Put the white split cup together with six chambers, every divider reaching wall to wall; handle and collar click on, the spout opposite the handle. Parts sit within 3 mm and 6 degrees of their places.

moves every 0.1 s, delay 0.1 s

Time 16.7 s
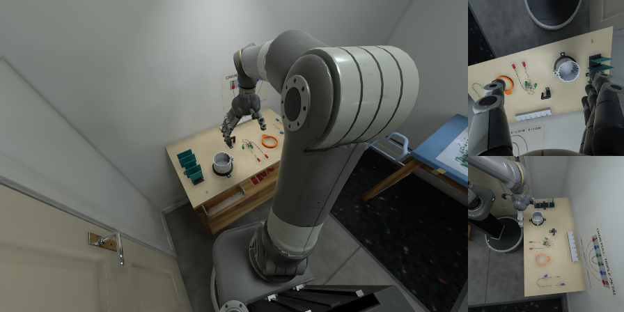C551 R513618384500600500403500475152t500408676i530590678m500590678r470590678e530526290

hold
Ri500503499r500503499
Ri500513494r500513494
Ri500520490r500520490
Ri500528482r500528482
Ri500522485r500522485
Ri500515489r500515489
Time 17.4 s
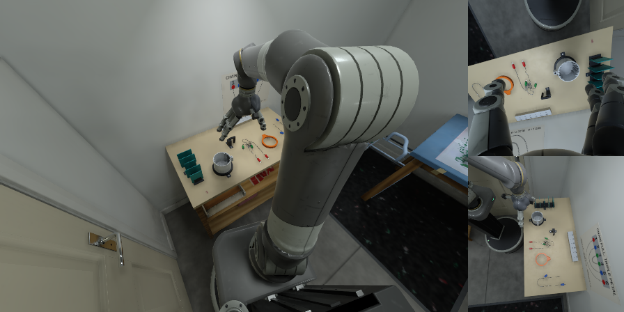C551 R513618384500600500403500475152t500407676i530614666m500590678r470614666e530526290

Ri500507494r500507494
hold
Rt500501500m500499500
R497502500500502500500t500509500m500491500
R491504500500505500500t500512500m500488500
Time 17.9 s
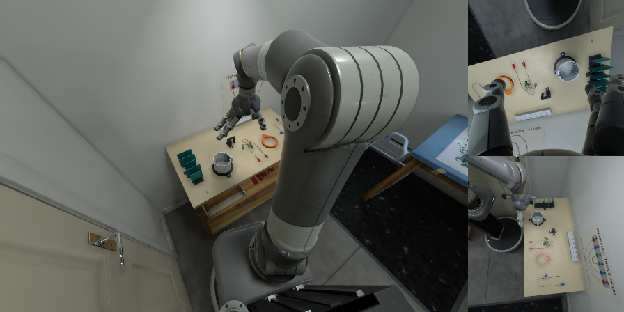C551 R513618384500600500403500475152t500408676i530621660m500589678r470621660e530526290

R482508499500509501500t500511500m500489500
R472513498501513502500t500509499m500490499
R467515498501515501500t500508499m500489499
R465516498501517501500t500507500m500489500
R465517499501517502500t500506500m500488500
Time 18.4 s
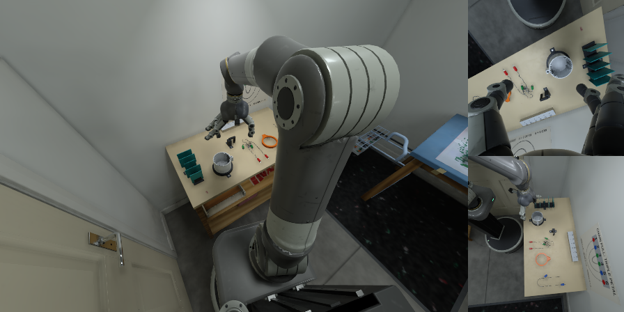C551 R500625384499600501400499498123t500424676i530621661m500570678r470621661e529526292

R464516499501517503500t500507500m500488500
R464516498501517502500t500508500m500488500
R465516498501517502500t500508500m500488500
R464517498501517502500t500509500m500488500
R465517498501517502500t500509500m500488500
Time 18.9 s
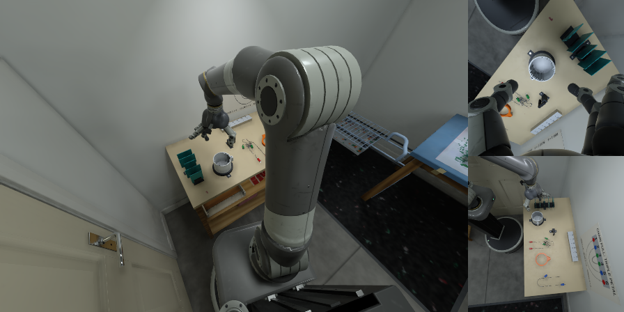C551 R480634383496600503405496532096t500433676i530621661m500552678r470621661e524528298

R465516498501517503500t500509500m500488500
R464516498502517503500t500510500m500488500
R465516498501517502500t500510500m500488500
R464516499501518502500t500510500m500488500
R465516499501518502500t500511500m500488500
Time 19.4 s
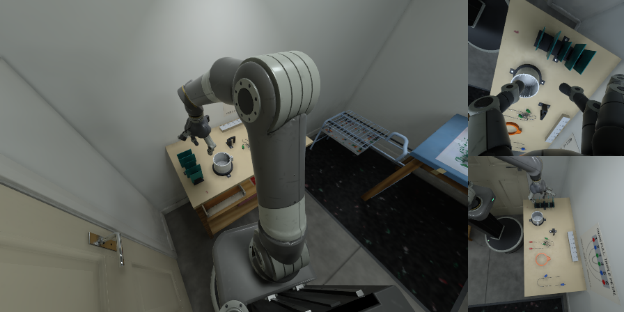C551 R457644382495600506424492565062t500448676i530621661m500533678r470621661e514533306

R468515498501517502500t500511500m500488500
R473514499502516502500t500512500m500489500
R479514499502516502500t500512500m500495500
R482521499501511502500t500513500m500496500
R483531499t500513500
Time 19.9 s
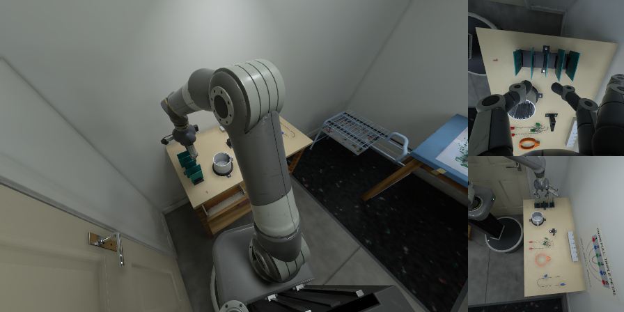C551 R444652381494599510446489583035t500462676i530621661m500521678r470621661e507536310

R487531500t500513499
R494523500t500502499m500497499
R499512499t500508497i500502498m500486495r500502498
R500506499t500505500i500504496m500499500r500504496
Rt500504500m500503501
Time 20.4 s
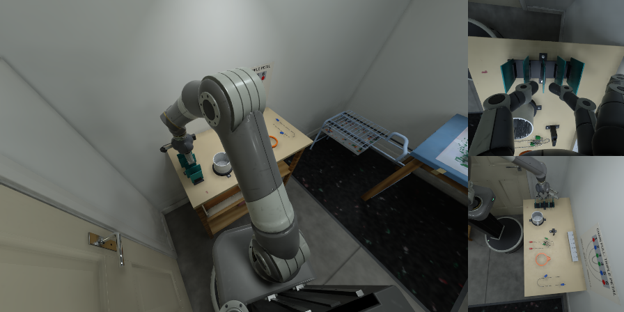C551 R439665381494599510447489584015t500474675i530620661m500512676r470620661e500541315

R500501500t500502501
Rt500503499i500504496m500497498r500504496
Rt500509497i500501499m500484494r500501499
Rt500502499i500505496m500497499r500505496
R500504500500501500500t500505499i500502498m500495499r500502498
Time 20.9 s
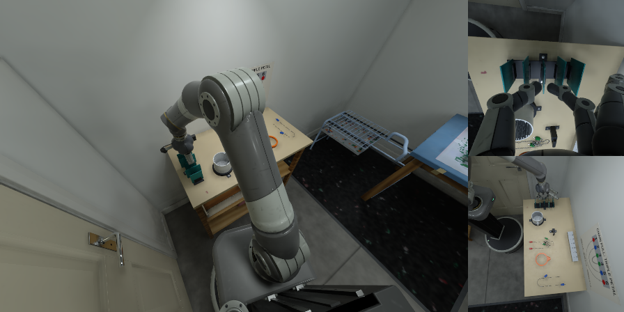C551 R439665381494599510447488584002t500482674i530619662m500507674r470619662e501541316

R501511500t500497502i500505496m500511504r500505496
R501514500i500505496r500505496
R500513500m500505503
R500510500t500503501m500497501
R501506500
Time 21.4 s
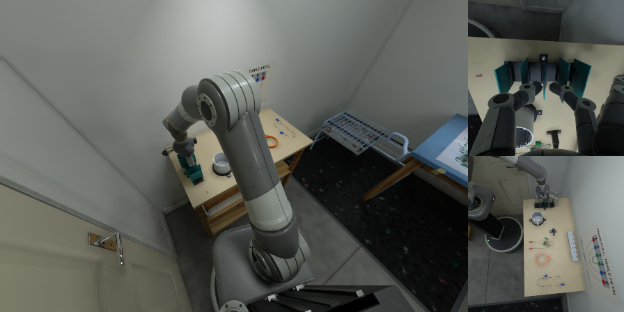C551 R439671381494599510448488584013t500480676i530624658m500517678r470624658e499543318

Rt500505500m500494500
R500500500t500505500m500494500
R500500500t500505500m500495500
Rt500505500m500496500
Rt500505498i500499501m500491496r500499501
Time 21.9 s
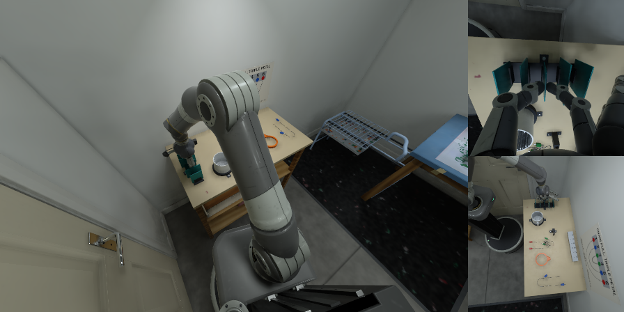C551 R439672381494599510448488584000t500486676i530625657m500510679r470625657e499544318

Rt500515492i500496504m500474486r500496504
Rt500524486i500493506m500461474r500493506
R500495500t500526485i500491507m500459472r500491507
R500487500t500526486i500490507r500490508
R500476500i500493505r500493505
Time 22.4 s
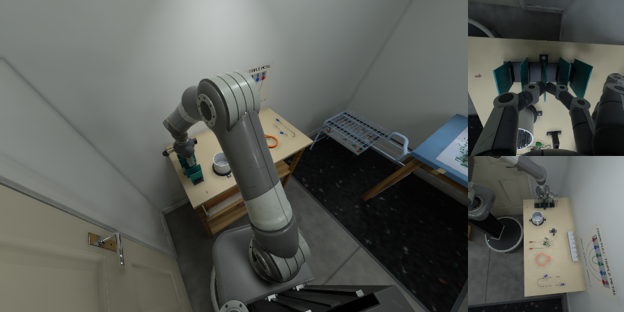C551 R439671381494599510448488584000t500488675i530614666m500508677r470614666e499543318

R500466500r500497502
R504458500i500501499r500498501
R509454499r500497502
R522463499i500503498r500496502
R539480499
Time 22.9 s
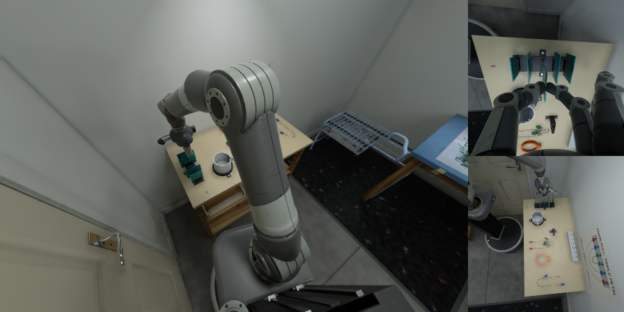C551 R442650381493599511447488584000t500488675i530604673m500508677r470608670e505537310

R550493499i500504497r500497502
R553498498r500495502
R553499497
R553500498
R551501499m500459473r500495502
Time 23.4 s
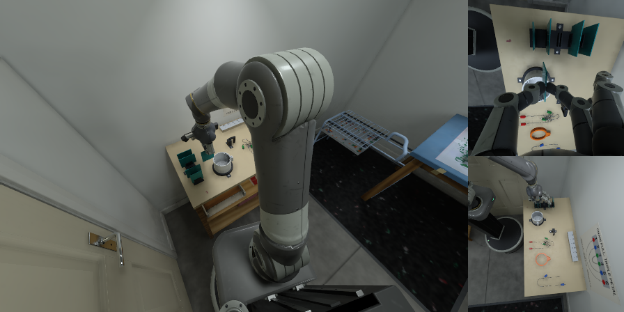C551 R470646380493599510447488584000t500488675i530602674m500507677r470600674e518530300

R547502498r500495502
R534505498
R518510499
R507511501
R502507501
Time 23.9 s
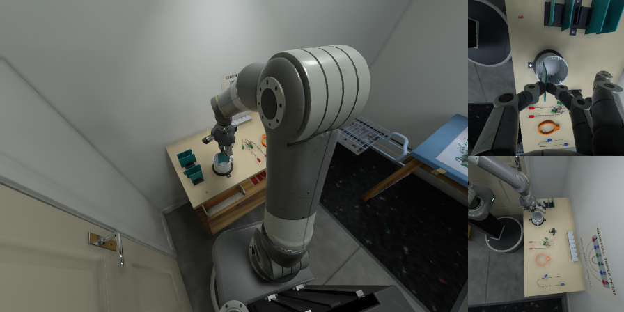C551 R489650380493599510448488584000t500488675i530602674m500507678r470595676e524527295

R500503500
hold
hold
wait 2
R500500500
R499502501
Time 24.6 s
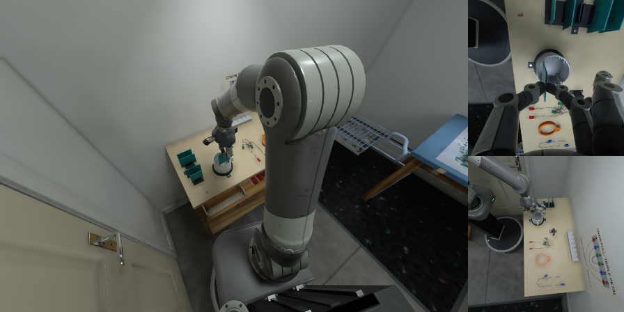C551 R489651380494599510448488584000t500488675i530602674m500507678r470595676e524528296

R499504501
R500504500
R500504500
R500504500
R500504500
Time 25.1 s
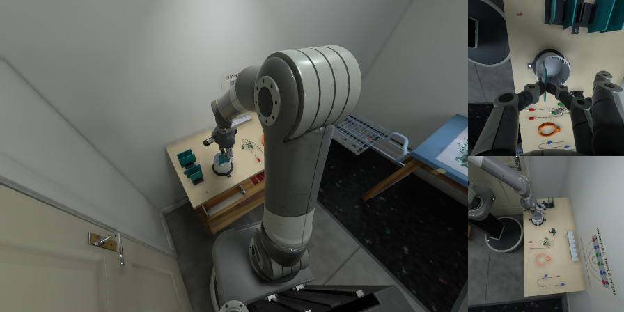C551 R488653380494599510447488584000t500488675i530602674m500507678r470595676e523528298

R500504500
hold
R500501500
hold
hold
R500501500
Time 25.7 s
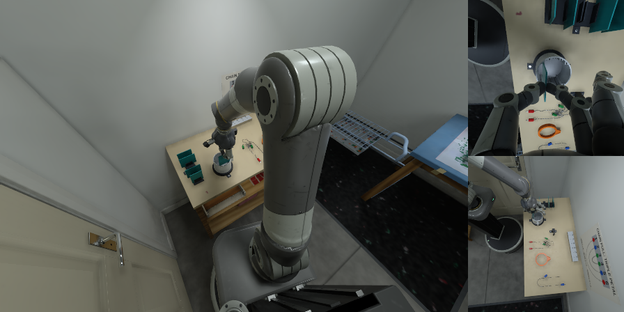C551 R488655380494599510448488584000t500488675i530602674m500507678r470595676e523528299

R500507500
R500514500
R500520500
R501523500
R501519500
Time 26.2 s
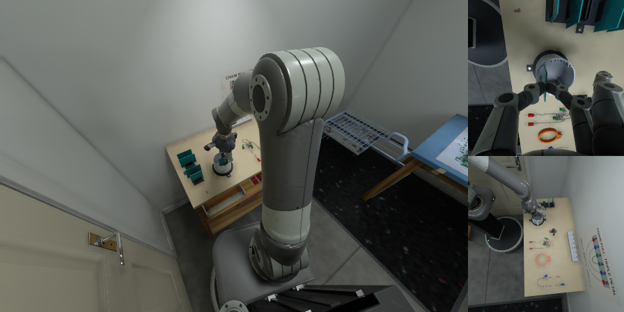C551 R488662380494599510447489584000t500488675i530602674m500507678r470595676e522530302

R500513500500500500500t500519490i500505497m500468481
R500508499t500507497i500502499m500488495
R500505500t500499500i500501500m500501500
Rt500498500m500502500
Rt500497500m500503500
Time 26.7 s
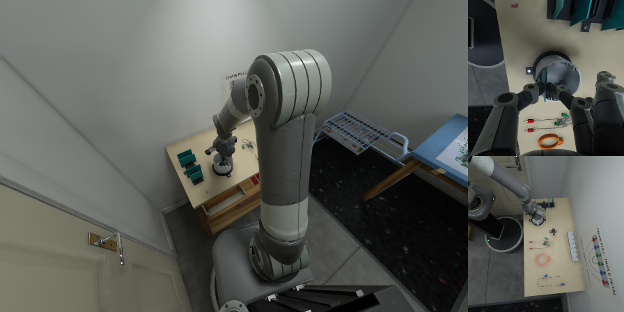C551 R489668380494599509448489584000t500486675i530602674m500510678r470595676e521532307

Rt500497499i500499501m500502499
Rt500497500i500503498m500504500r500505498
Ri500508495m500504500r500511495
Rt500499501r500519489
Ri500514491r500518489
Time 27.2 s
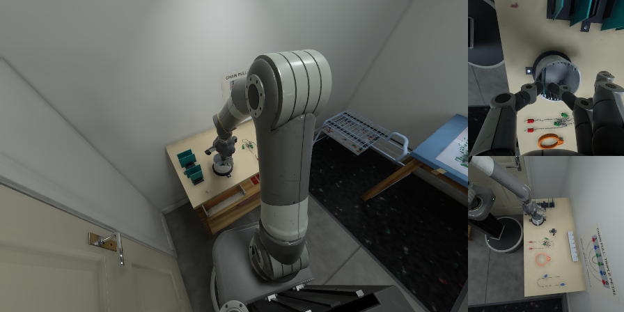C551 R489668380494599510448489584007t500483675i530605672m500514678r470602673e521532307

R500496500t500496501i500509494m500504500r500516489
R499488500i500513490r500511491
R490483503r500507494
R476482508
R463487513i500504496
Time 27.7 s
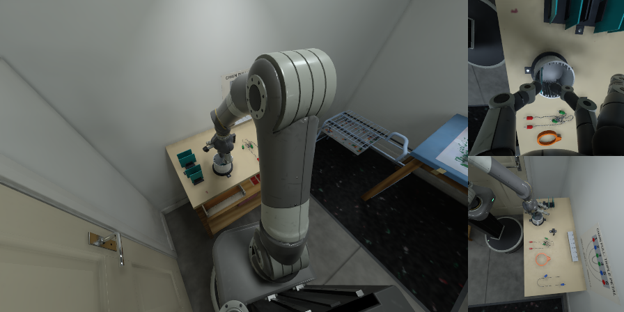C551 R483661382494599510448488584015t500480676i530622660m500518678r470623658e520531305

R455495515r500501499
R452500516i500502498r500501499
R452500516
R452500516
R453500516501500501500
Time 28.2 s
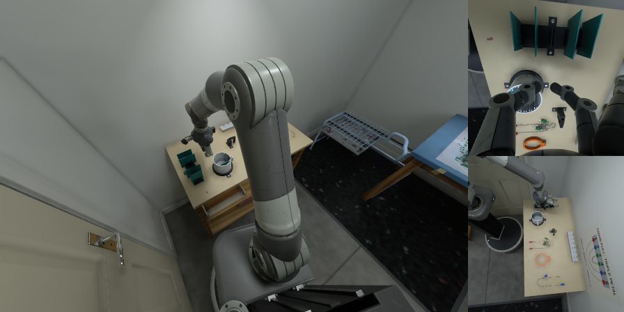C551 R457660390495599509448489584016t500479676i530625657m500518678r470624657e508538315

R453500516
R452500515
R455502515
R459505514
R470509510
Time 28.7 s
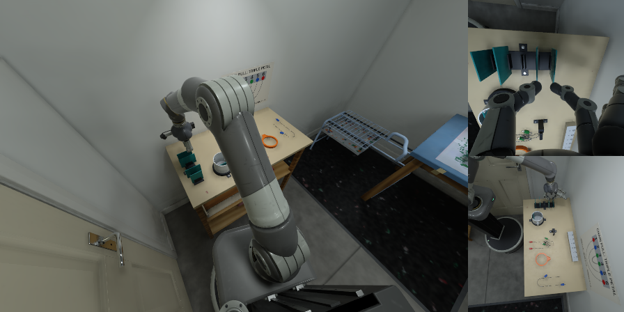C551 R434660398494599509448489585016t500479676i530625657m500518678r470625657e497548323

R485511505
R496510501
R500506500
R500503500
hold
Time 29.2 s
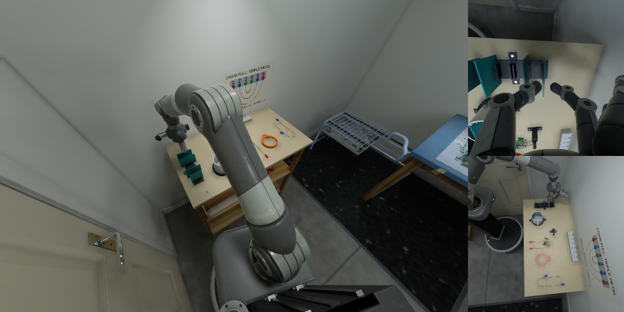C551 R427665400494599510448489584016t500479676i530625657m500518678r470625657e491554326

R501500500
hold
hold
R500507500
R501513500
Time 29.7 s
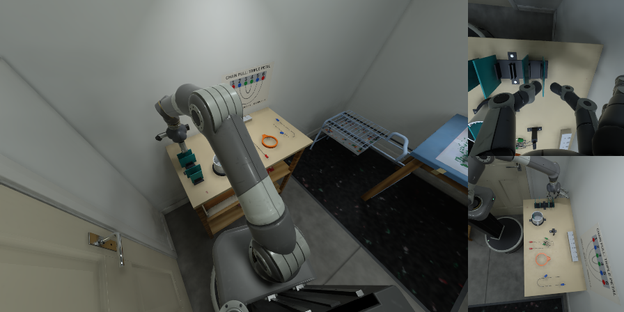C551 R428665400494599510448488584016t500479676i530625657m500518678r470625657e491554327

R501515500
R500513500t500505500m500496500
R500509499t500506500m500495500
R500504500m500495500
R500501500t500506500m500495500
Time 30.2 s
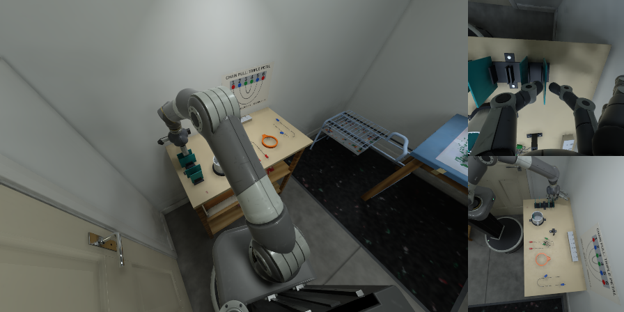C551 R428672400494599510448488584009t500483676i530625657m500515678r470625657e490556328

Rt500506500m500495500
Rt500506500m500495500
Rt500502500m500498500
Rt500510495i500497503m500484492r500497503
Rt500520489i500493506m500468482r500493506
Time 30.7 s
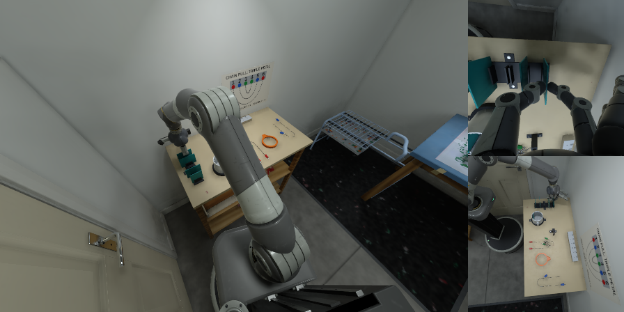C551 R428672400494599510448488584000t500488677i530625657m500511679r470625657e490556328

R500499500t500527483i500493506m500459472
R501491500t500526485i500492506m500460474r500492506
R501482500t500526485i500492506m500459474r500492506
R500472500i500492506r500492506
R501463499i500492505r500492505
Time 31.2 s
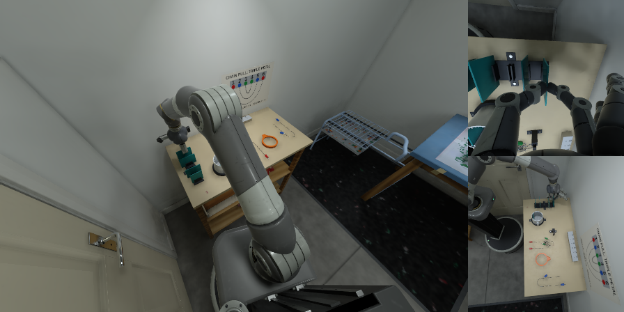C551 R428665400494599510448488584000t500491675i530613667m500510677r470613667e491554326

R505456498i500492505r500492505
R513455497i500492505r500492505
R528469493i500492505r500492505
R543486488i500493504r500493504
R550495486
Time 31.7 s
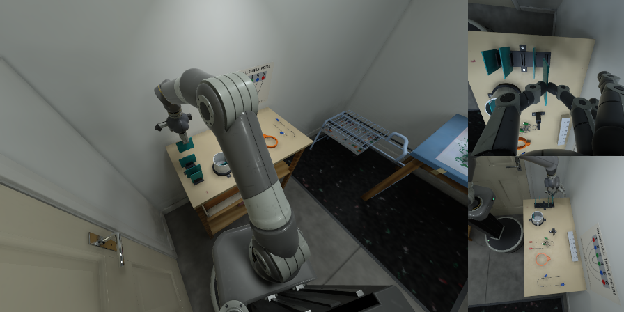C551 R437647397493599510448488584000t500491675i530602673m500510677r470602673e498545319

R551498485
R550500485
R551501486i500498501r500498501
R551500486
R550500485
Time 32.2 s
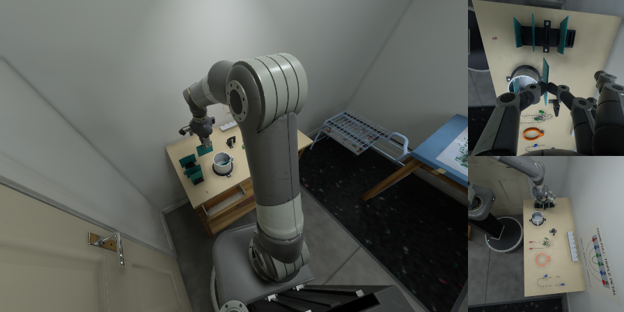C551 R466647389493599511448487584000t500491675i530598675m500510677r470598675e513533308

R547501486
R542503488
R528508493
R512511497
R503509499
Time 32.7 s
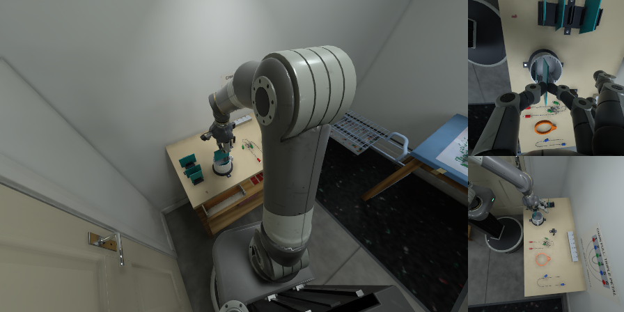C551 R486649384493599510448488584000t500491675i530597676m500510677r470597676e522528298

R501505500
hold
R500501500
hold
hold
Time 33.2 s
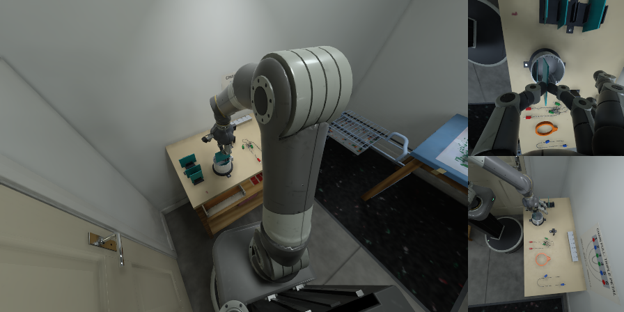C551 R487651383494599510448488584000t500491675i530597676m500510677r470597676e522529299

hold
R500501499
R499503499
R499504499500500501500
R500505499
R500504500
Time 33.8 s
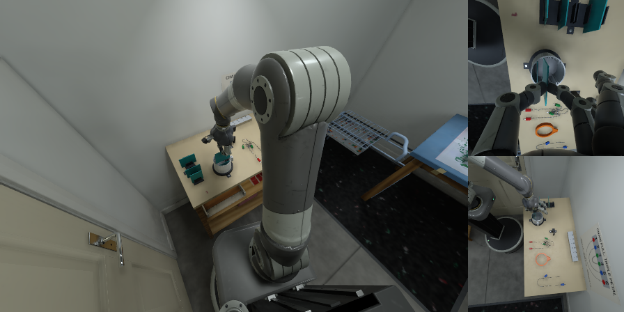C551 R487652383493599510448488584000t500491675i530597676m500510677r470597676e522529300

R500504500
R500504500
R500504500
hold
hold
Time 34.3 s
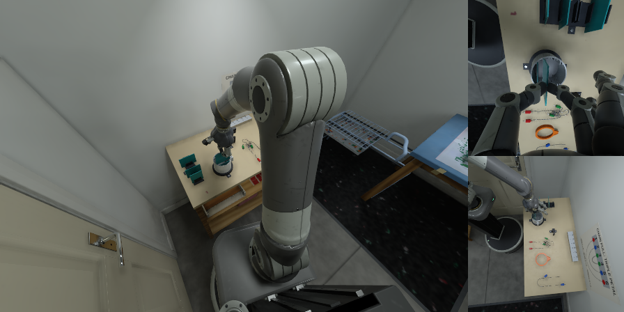C551 R487655383493599510448488584000t500491675i530597676m500510677r470597676e522529301

hold
R500507500
R500515500
R500520500
R500522499
R500519499
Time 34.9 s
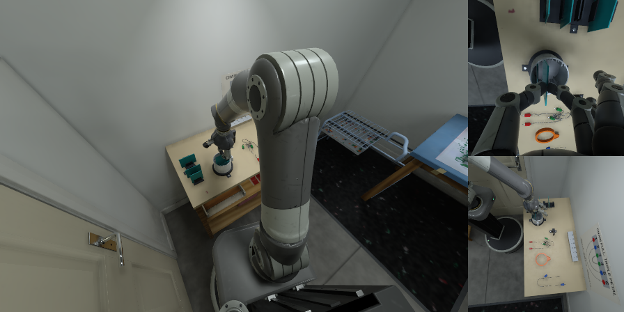C551 R487661383493599510448488584000t500491675i530597676m500510677r470597676e521531304

R500514500t500519490m500468481
R500508500501500500500t500507497m500488495
R500504500t500499500m500501500
Rt500498500m500502500
Rt500497500m500503500
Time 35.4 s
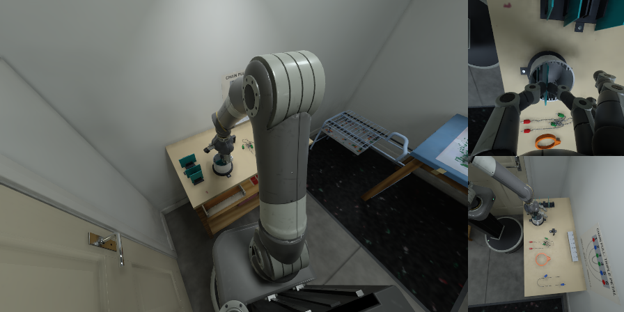C551 R487667383493599511448487584000t500489675i530597676m500512678r470597676e519532308

Rt500497499m500503499
hold
Rt500497500i500503498m500501500r500503498
Ri500515491r500515491
R500499500t500494501i500520487m500504501r500520487
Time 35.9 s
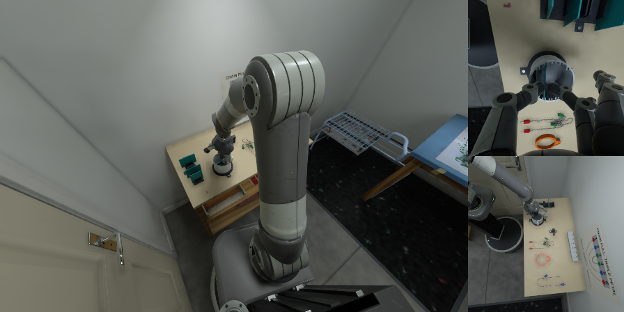C551 R487667383493599511448487584006t500485675i530599675m500515677r470599675e519532308

R500492500r500518489
R497485500i500514490r500514490
R482483502i500509493r500509493
R466484505i500506495
R455491507i500502498r500503497
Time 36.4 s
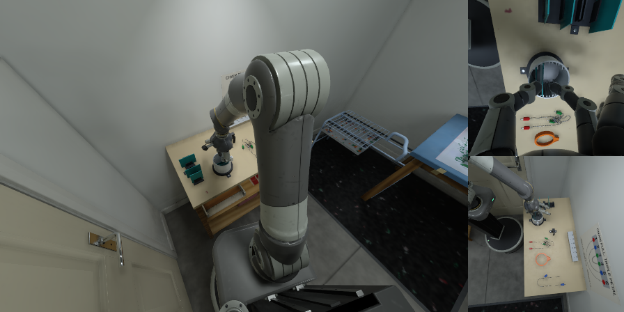C551 R483662384493599511448487584015t500480676i530622659m500518678r470622660e519532306

R451497508i500504496
R450500508
R449500507
R449500507500499500500
R451501507
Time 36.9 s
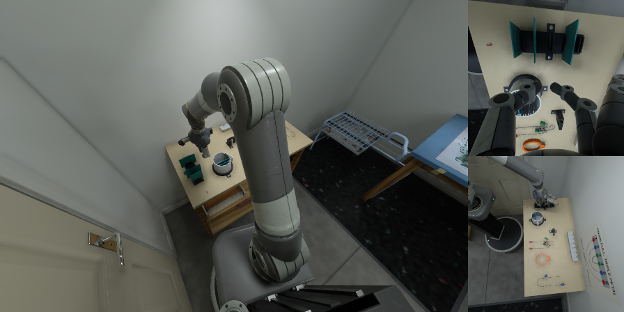C551 R456660387493599510448488584015t500480676i530622660m500518678r470624657e508537312

R454504507
R461507506
R476510503
R490511501
R499508501
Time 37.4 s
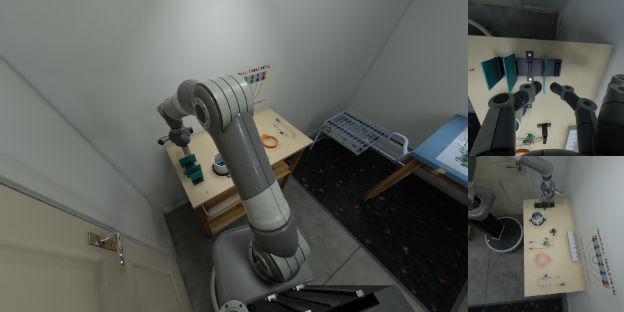C551 R434663390494599510447489584015t500480676i530622660m500518678r470625657e495546320

R500504501
R500502500
hold
hold
R501507500
